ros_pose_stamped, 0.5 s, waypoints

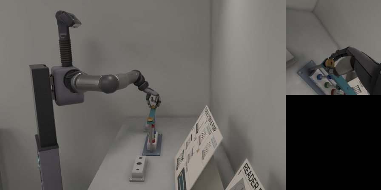R 472 -249 188, -1 1 -100, 91 -41 -2, 21, tips 13 23 104, 21 56 105, 5 56 105, -8 35 48. Base. Camera -210 -1712 604, 38 90 -21, 92 -40 -4
pose: {position: {x: 0.4716, y: -0.2493, z: 0.1883}, orientation: {x: -0.841, y: -0.541, z: 0.003, w: 0.010}}
gripper: {position: 0.0207}
thumb: {thumb_x: 0.0126, thumb_y: 0.0226, thumb_z: 0.1043}
index: {index_x: 0.0205, index_y: 0.0560, index_z: 0.1053}
middle: {middle_x: 0.0054, middle_y: 0.0559, middle_z: 0.1054}
ring: {ring_x: -0.0081, ring_y: 0.0346, ring_z: 0.0483}
base: {forward: 0.0000, left: 0.0000, turn_left: 0.000}

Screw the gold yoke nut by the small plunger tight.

pose: {position: {x: 0.4728, y: -0.2493, z: 0.1892}, orientation: {x: -0.947, y: -0.322, z: 0.003, w: 0.001}}
gripper: {position: 0.0272}
thumb: {thumb_x: 0.0121, thumb_y: 0.0188, thumb_z: 0.1045}
index: {index_x: 0.0206, index_y: 0.0599, index_z: 0.1054}
middle: {middle_x: 0.0055, middle_y: 0.0598, middle_z: 0.1054}
ring: {ring_x: -0.0080, ring_y: 0.0342, ring_z: 0.0484}
base: {forward: -0.0001, left: 0.0001, turn_left: 0.000}
